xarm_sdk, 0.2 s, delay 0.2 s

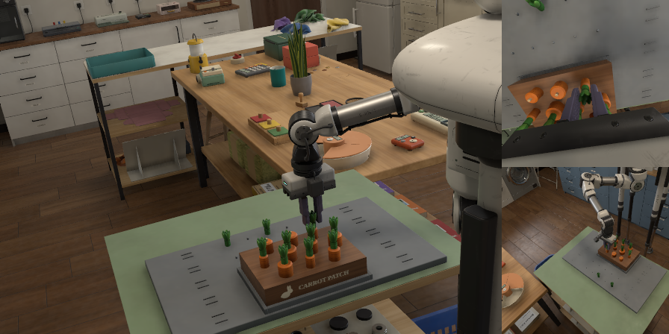R 712 16 126, 0 -1 -100, -18 -98 1, 20. Base. Camera -287 671 784, 82 -42 -39, -50 -86 -12
arm.set_servo_cartesian([712.0, 16.3, 125.9, 179.7, -0.3, -10.1])
arm.set_gripper_position(156)
base.move(0.0, 0.0, 0.0)

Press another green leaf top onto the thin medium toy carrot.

arm.set_servo_cartesian([712.2, 16.1, 125.9, 180.0, 0.3, -10.1])
arm.set_gripper_position(249)
base.move(0.0, 0.2, 0.0)
